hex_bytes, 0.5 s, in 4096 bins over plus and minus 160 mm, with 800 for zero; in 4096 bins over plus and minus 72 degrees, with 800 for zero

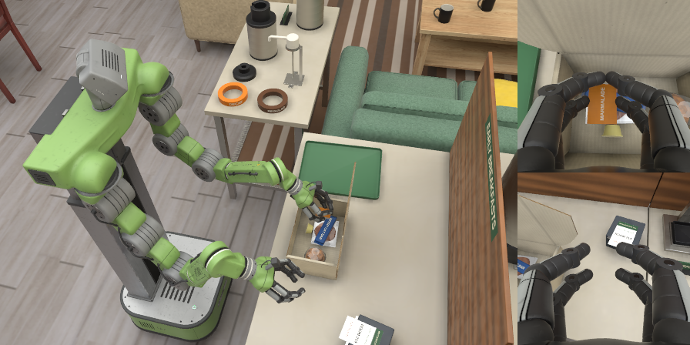R 23 1215 568, 81 58 -4, -4 0 -100, 30, tips 18 -23 147, 18 22 146, -18 22 146, -18 -23 146. L 144 1351 903, 69 71 -17, -25 1 -97, 0, tips 19 9 143, 18 -6 142, -18 -25 147, -18 22 147. Base. Camera 1477, -5 78 63, 100 7 0

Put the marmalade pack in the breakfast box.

800800800800800800C298008008008008008008008008008008008006DE8A9A10800800800E6280088B82380075182E80077182580089B82A800800800
